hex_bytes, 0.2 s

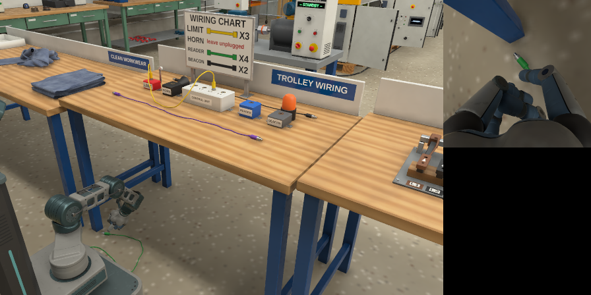R -639 1389 1650, -58 80 14, 77 60 -21, 0, tips 0 22 127, 18 0 158, 0 -18 95, -18 0 157. Base. Camera 1468, 0 46 89, 100 0 0

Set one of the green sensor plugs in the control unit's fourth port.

87988E89A8027F37EDFFF800800800800800800800800800800800800800800800
